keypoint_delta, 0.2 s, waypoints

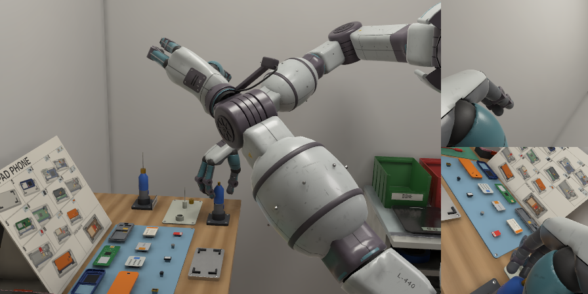R 8 530 1449, 0 100 1, -91 1 -42, 43, tips 22 26 153, 34 89 155, 9 89 154. L -52 115 1068, -1 0 100, 90 43 1, 119, tips 21 14 152, 30 -130 154, 6 -130 154. Base. Camera 630, 0 27 96, 100 -2 0

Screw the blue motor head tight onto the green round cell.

R499499502491501519509501477t499500500i500500500m500500500 L501499500498501501499501501 B499499500
